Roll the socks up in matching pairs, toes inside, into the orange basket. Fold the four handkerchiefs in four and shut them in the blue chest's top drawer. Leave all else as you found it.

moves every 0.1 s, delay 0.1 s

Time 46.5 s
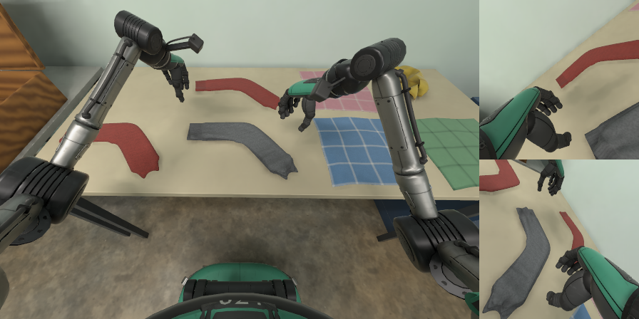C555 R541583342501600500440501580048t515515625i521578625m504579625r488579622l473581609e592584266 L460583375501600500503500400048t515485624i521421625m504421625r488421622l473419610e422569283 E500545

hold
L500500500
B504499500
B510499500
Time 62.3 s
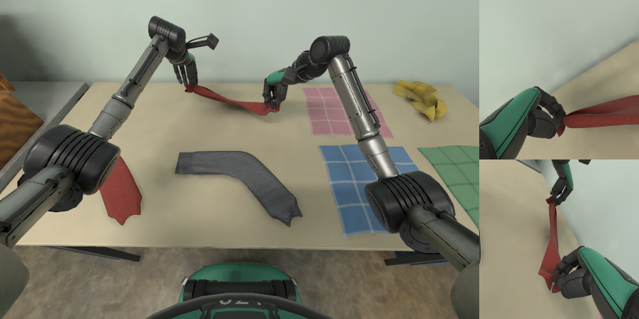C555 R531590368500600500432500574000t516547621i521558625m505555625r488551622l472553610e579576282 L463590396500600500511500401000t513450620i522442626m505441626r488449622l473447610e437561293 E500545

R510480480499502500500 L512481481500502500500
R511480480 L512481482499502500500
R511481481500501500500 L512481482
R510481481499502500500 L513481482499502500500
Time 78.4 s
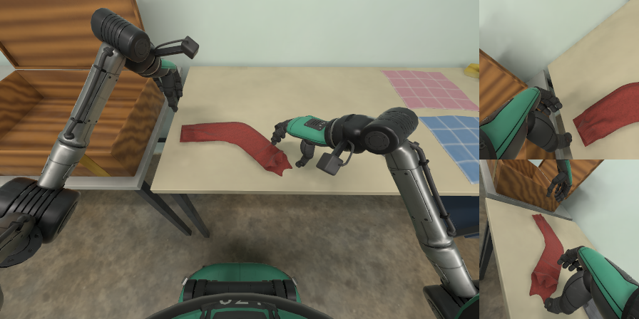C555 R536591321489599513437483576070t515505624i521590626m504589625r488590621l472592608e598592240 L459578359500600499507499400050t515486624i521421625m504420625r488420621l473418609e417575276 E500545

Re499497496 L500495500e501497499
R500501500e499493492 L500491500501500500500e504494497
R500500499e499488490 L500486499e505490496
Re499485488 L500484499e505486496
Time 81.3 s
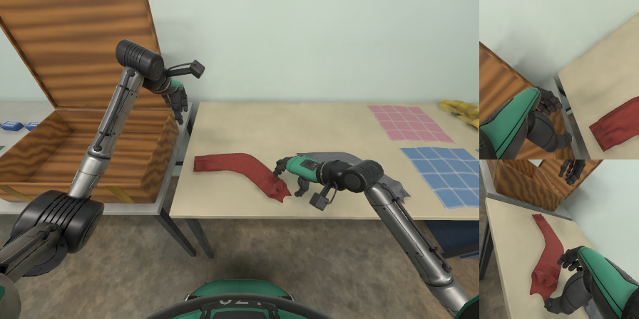C549 R542616325489599513437483576070t515505624i521590626m504589625r488590621l472592608e601594230 L459582368500600500507500400050t515486624i521421625m504420625r488420621l473418609e425579281 E500545

R512499490 B511512499
R512500490 B511512500
R512500489 B511512500
R512500489 B510512500
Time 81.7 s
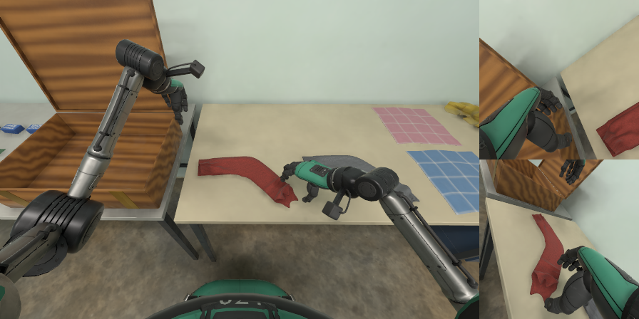C549 R547616321489599513437483576070t515505624i521590626m504589625r488590621l472592608e604591224 L459582368500600500507500400050t515486624i521421625m504420625r488420621l473418609e425579281 E500545

R511500490 B510512500
R510499491 B509511500
R509499492 B509510499
R508500493 B508509499
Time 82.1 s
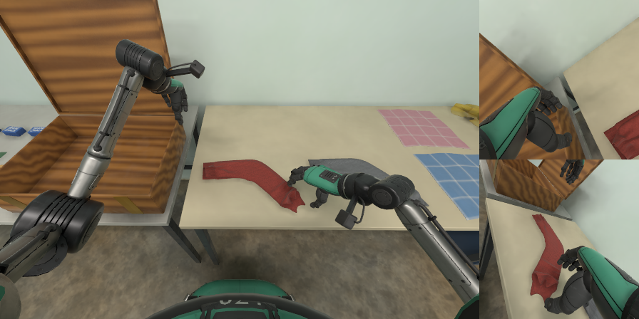C549 R552616317489599513437483576070t515505624i521590626m504589625r488590621l472592608e607588218 L459582368500600500507500400050t515486624i521421625m504420625r488420621l473418609e425579281 E500545

R507500493 B507507500
R506500494 B505506500
R505499496 B504505500
R503499497
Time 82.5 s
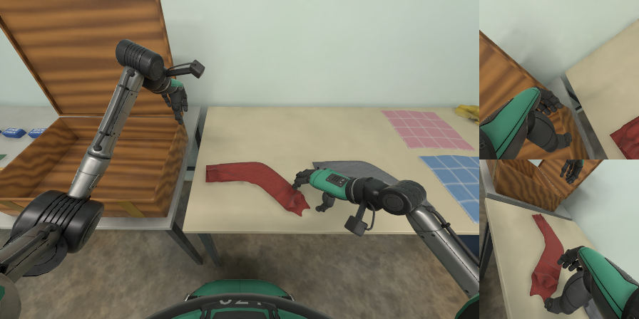C549 R555616314489599513437484576070t515505624i521590626m504589625r488590621l472592608e608586214 L459582368500600500507500400050t515486624i521421625m504420625r488420621l473418609e425579281 E500545

hold
R501500499
hold
hold
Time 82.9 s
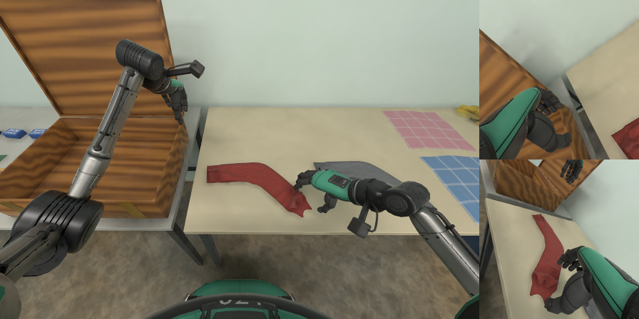C549 R556616313489599513437484576070t515505624i521590626m504589625r488590621l472592608e608585214 L459582368500600500507500400050t515486624i521421625m504420625r488420621l473418609e425579281 E500545

hold
R497505504499500499500t500506500i500496500m500496500r500495500l500496501
R494511508498500498500t500507500i500491500m500490500r500494500l500490501
R493513510497500498500t500506500i500490500m500495500r500495500l500495500
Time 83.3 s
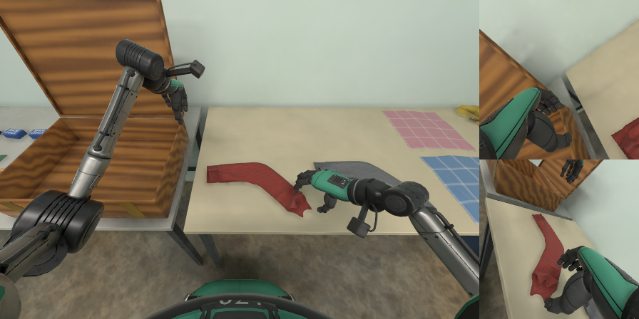C549 R555616313490599512437484576069t515505624i521589626m504589625r488590621l472591608e608586214 L459582368500600500507500400050t515486624i521421625m504420625r488420621l473418609e425579281 E500545

R493513510497499498500t500505500i500496500m500495500r500495500l500497500
R493513509498499497500t500501500m500499500r500495500l500498500
R493513508498500498500t501508500i500496500m500496500
R496513505499500499500t500501500i500498500m500498500l500499500
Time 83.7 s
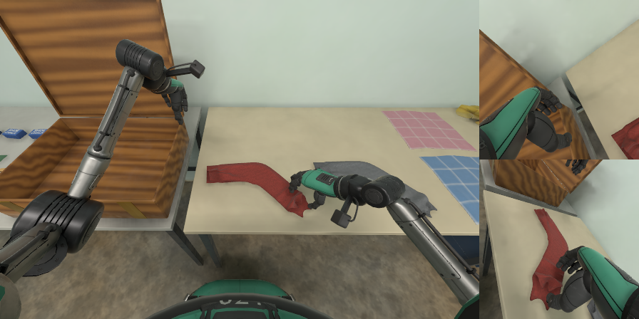C549 R552622318493599508436490576053t515513624i521581626m504581626r488581621l472583609e607588221 L459582368500600500507500400050t515486624i521421625m504420625r488420621l473418609e425579281 E500545

R499513502t500506500i500496500m500497500
R500513500t500499500i500501500m500500499
R500512499m500501500
R500507499m500501500
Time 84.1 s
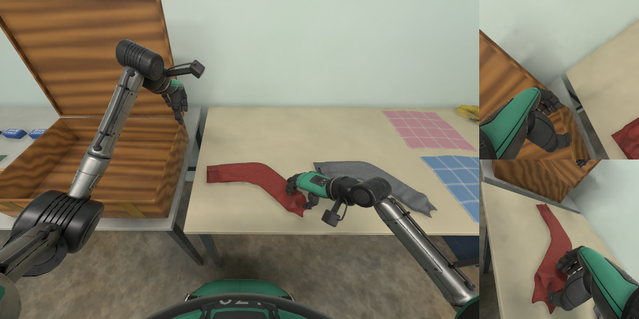C549 R551627319494600507436491576046t515517624i521577626m504578625r488580621l472582609e605590223 L459582368500600500507500400050t515486624i521421625m504420625r488420621l473418609e425579281 E500545

hold
R500500500
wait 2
R500501500
R500502500
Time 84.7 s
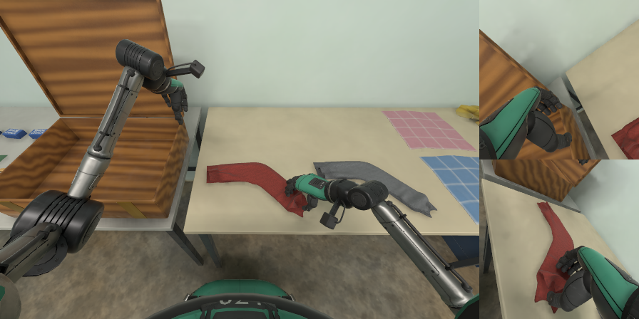C549 R551630319494600507436491576049t515515624i521579626m504579625r488580621l472582609e605590222 L459582368500600500507500400050t515486624i521421625m504420625r488420621l473418609e425579281 E500545

R500502500
R500502500
R500503500
R500503500
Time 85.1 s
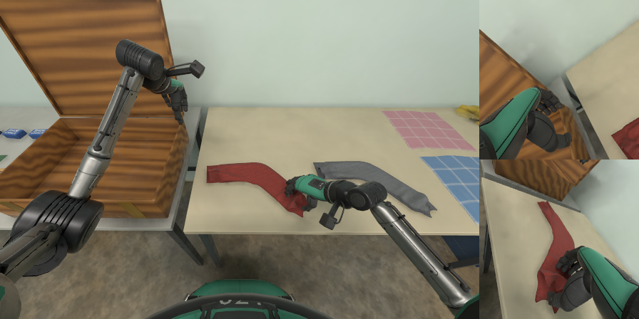C549 R551631319494600507436491576049t515515624i521579626m504579625r488580621l472582609e605590222 L459582368500600500507500400050t515486624i521421625m504420625r488420621l473418609e425579281 E500545

R499502500
R499502500
R500503500
R500503500
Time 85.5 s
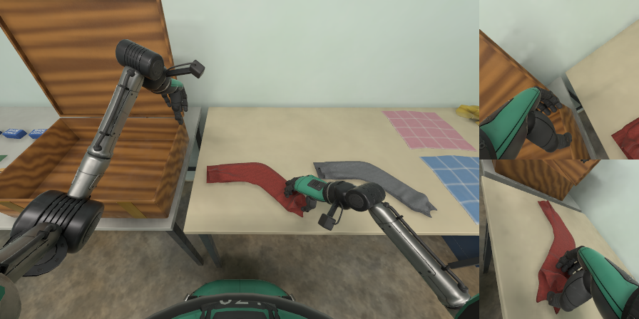C549 R551632319494600507436491576049t515515624i521579626m504579625r488580621l472582609e604590222 L459582368500600500507500400050t515486624i521421625m504420625r488420621l473418609e425579281 E500545

R500503500
R500502500
R500503500
hold
hold
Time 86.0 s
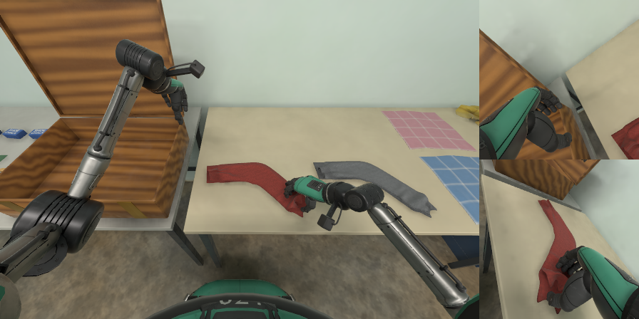C549 R551633320494600507436491576049t515515624i521579626m504579625r488580621l472582609e604591222 L459582368500600500507500400050t515486624i521421625m504420625r488420621l473418609e425579282 E500545

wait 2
Rt500505500i500495500m500495500r500495500l500496500
R499502501500500500500
Ri500495500m500495500r500495500l500496500
R498502502t500504500i500494500m500495500r500495500l500496500
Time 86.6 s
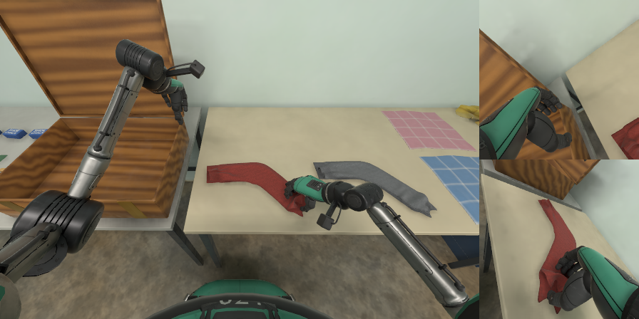C549 R551633320495600506436492576043t515517624i521575626m504575625r488576621l472579609e604591223 L459582368500600500507500400050t515486624i521421625m504420625r488420621l473418609e425579282 E500545

Rt500504500i500494500m500495500r500495500l500496500
R499502501i500494500m500495500r500495500l500496500
R499502502t500504500i500494500m500495500r500496500l500496500
R498502502t500504500i500494500m500495500r500496500l500495500
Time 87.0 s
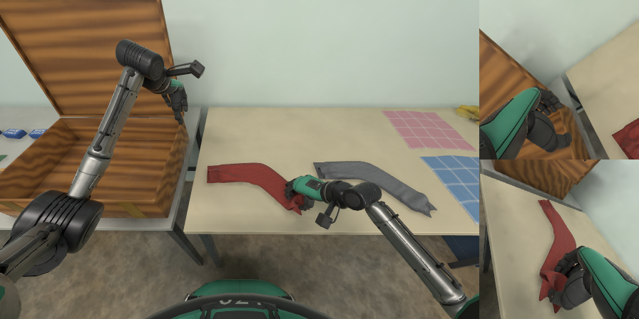C549 R550633320495600507436492576033t515520624i521568626m504569625r488569621l472573609e604591223 L459582368500600500507500400050t515486624i521421625m504420625r488420621l473418609e425579282 E500545

R499503502t500504500i500493500m500495500r500496500l500495500
R499502501t500504500i500493499m500495500r500496500l500495500
R499503501t500504500i500493499m500495500r500496500l500494500
R498503501t500505500i500494500m500495500r500496500l500494500
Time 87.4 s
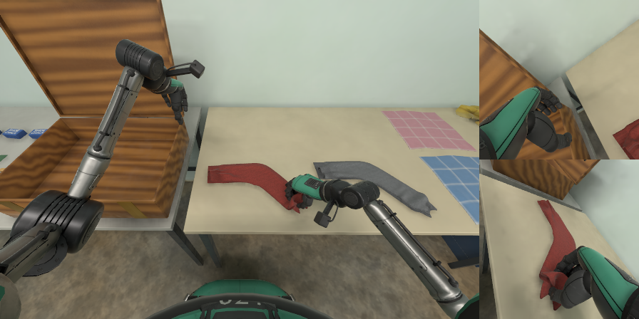C549 R550633321495600507436491576022t515524624i521560626m504563625r488564621l472567610e603592224 L459582368500600500507500400050t515486624i521421625m504420625r488420621l473418609e425579281 E500545

R499502501t500505500i500495500m500495500r500496500l500494500
R499503501t500505500i500494500m500495500r500496500l500494500
R499503501t500505500i500493499m500495500r500496500l501494500
R499503501t500505500i500494499m500495500r500496500l501494500
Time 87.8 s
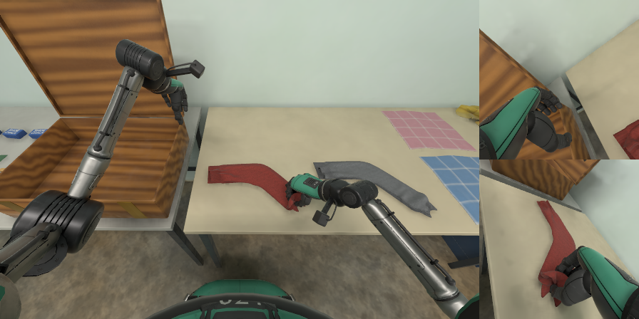C549 R549633322494600507436491576011t515529624i521554626m504557625r488559621l472559610e603592225 L459582368500600500507500400050t515486624i521421625m504420625r488420621l473418609e425579281 E500545

R499503501t500506500i500494499m500495500r500495500l500494500
R499503501t500506500m500495500r500495500l500494500
R499503501t500507500i500496499m500495500r500495500l500495500
R499503501t500505499i500499500m500499500r500494500
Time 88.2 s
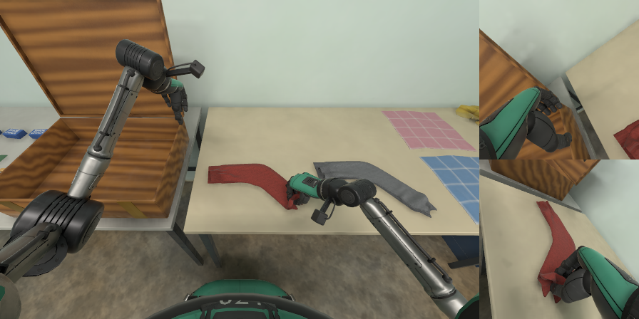C549 R548633323494600507436491576004t515531625i521550625m504551626r488553622l472551610e602592226 L459582368500600500507500400050t515486624i521421625m504420625r488420621l473418609e425579282 E500545

R499503501t502522493i499489496m500494497r500495500
R499503502t504538482i497480490m501490494
Rt507548473i496474486m501487493
hold
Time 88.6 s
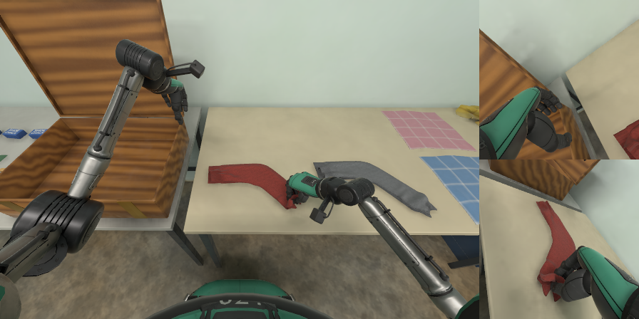C549 R548633323494600507436491576000t515534625i522549625m504549625r488548622l472549610e602593227 L459582368500600500507500400050t515486624i521421625m504420625r488420621l473418609e425579282 E500545

hold
Ri496473485m499487493
hold
hold
hold
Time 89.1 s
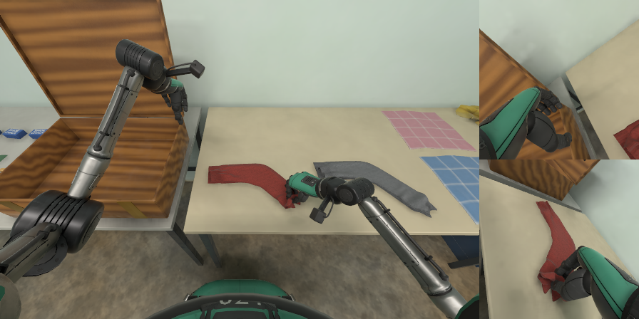C549 R548633323494600507436491576000t516535625i522550626m505549625r488547622l472549610e602593227 L459582368500600500507500400050t515486624i521421625m504420625r488420621l473418609e425579282 E500545

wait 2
R499498501496500497500
R499494502492500494500
R498491503490500492500t506545473
R499490503491500492500
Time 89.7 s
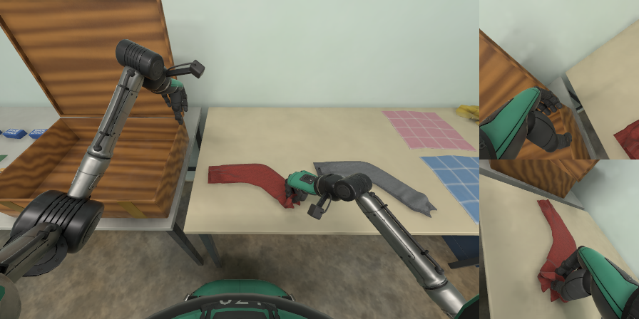C549 R548632323498600501436498576000t516536625i521550626m505549625r488547622l472549610e601593230 L459582368500600500507500400050t515486624i521421625m504420625r488420621l473418609e425579281 E500545

R498491503490500492500
R497493503490500492500
R497494503490500491500
R497494503489500491500
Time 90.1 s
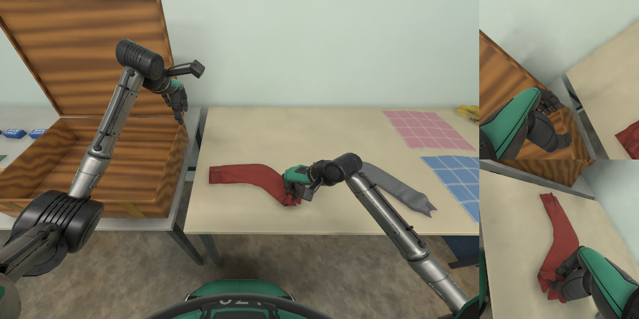C549 R547629324510599487436516575000t516536625i521550626m505548625r488547622l472549610e599593242 L459582368500600500507500400050t515486624i521421625m504420625r488420621l473418609e425579281 E500545

R497494504489500491500
R497494504489500491500
R497494504490500491500
R497494503491500492500
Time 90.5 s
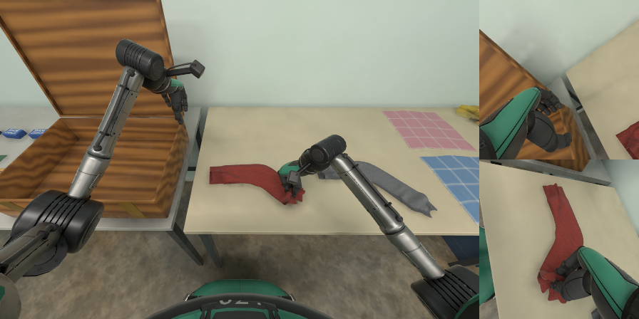C549 R547627325523593472440536571000t515536625i521550626m505548625r488547622l472549610e595593254 L459582368500600500507500400050t515486624i521421625m504420625r488420621l473418609e425579281 E500545

R498496502494500495500
hold
hold
hold
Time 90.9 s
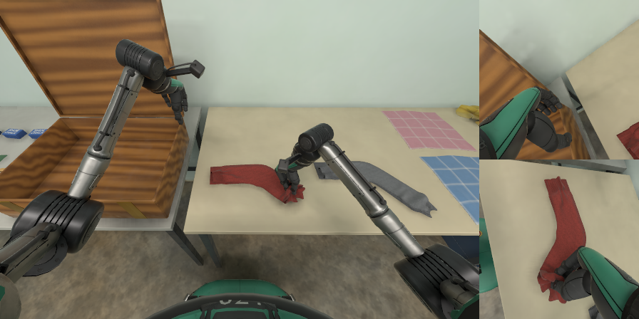C549 R546625325530588464443547568000t515536625i521550626m505548625r488547622l472549610e592592260 L459582368500600500507500400050t515486624i521421625m504420625r488420621l473418609e425579281 E500545

hold
hold
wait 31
R498499502496500497500
R496497505491500493500
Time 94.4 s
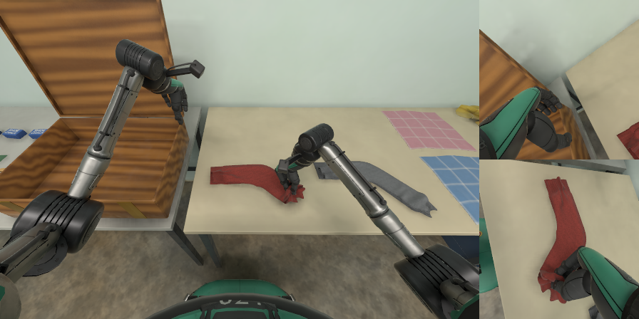C549 R546625325530588464443547567000t515536624i521550626m505548625r488547622l472549610e592592260 L459582368500600500507500400050t515486624i521421625m504420625r488420621l473418609e425579281 E500545

R495495507490500491500
R495495506490499491500
R494496506490499492500e487489525
R495496506490500492500e490485526
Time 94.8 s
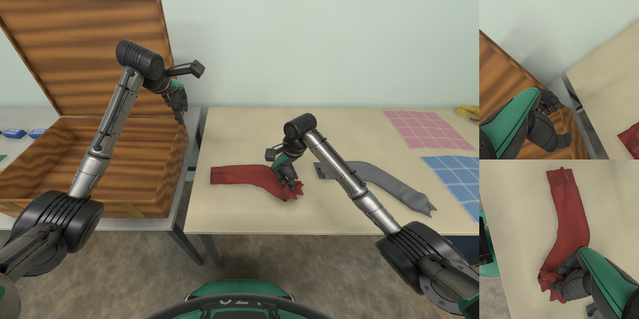C549 R544623327541577452450564559000t515536624i521550626m505548625r488547622l472549610e585589270 L459582368500600500507500400050t515486624i521421625m504420625r488420621l473418609e425579281 E500545

R496496506490500492500e491483525
R495496506491500492500e489482523
R494498506491500493500e488482522
R494501507492500493500e488482521
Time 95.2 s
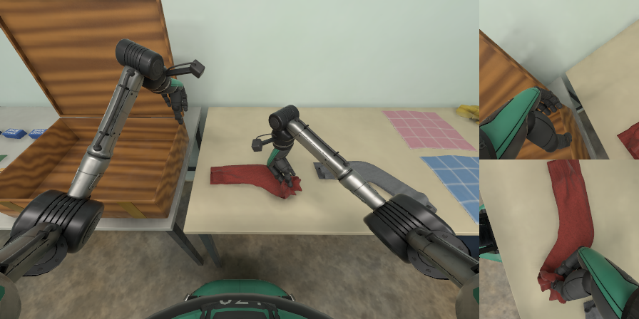C549 R542621330550564441458577549000t515536624i521550626m505548625r488547622l472549610e581582280 L459582368500600500507500400050t515486624i521421625m504420625r488420621l473418609e425579281 E500545

R494503507492500493500e486483519
R495503507492500493500e483483518
R494503507492500494500e480483516
R494504507493500494500e477483515
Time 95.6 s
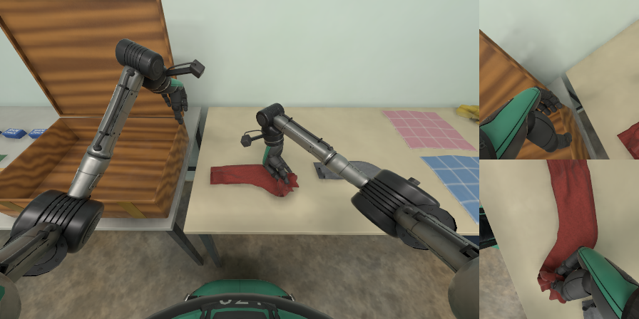C549 R540622332556550434467586538000t515536624i521550626m505548625r488547622l472549610e574575289 L459582368500600500507500400050t515486624i521421625m504420625r488420621l473418609e425579281 E500545

R494504507493500493500e474483514
R495503507493500493500e470482513
R495504506495500496500
R496506505497500498500
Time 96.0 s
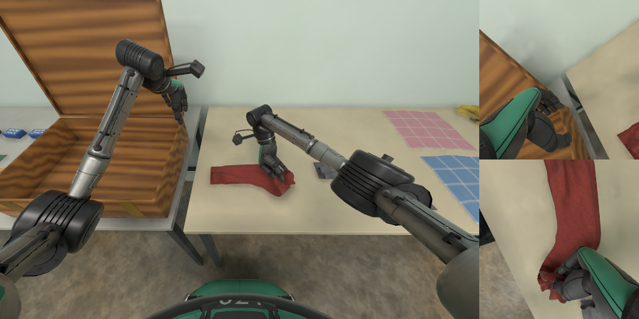C549 R538623335560537429476593528000t515536624i521550626m505548625r488547622l472549610e563567295 L459582368500600500507500400050t515486624i521421625m504420625r488420621l473418609e425579281 E500545

R497508503498500498500
R496507504498500498500
R496507504498500498500
R497506503499499498500e457483498
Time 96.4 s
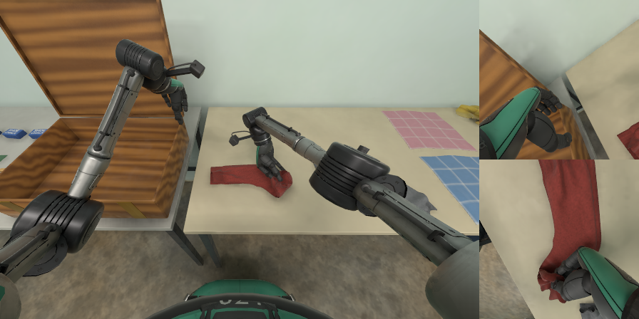C549 R536626337561533427478595524000t515536624i521550626m505548625r488547622l472549610e551564296 L459582368500600500507500400050t515486624i521421625m504420625r488420621l473418609e425579281 E500545

R500502501500499498500e471488499
R500500500e488495499
hold
hold
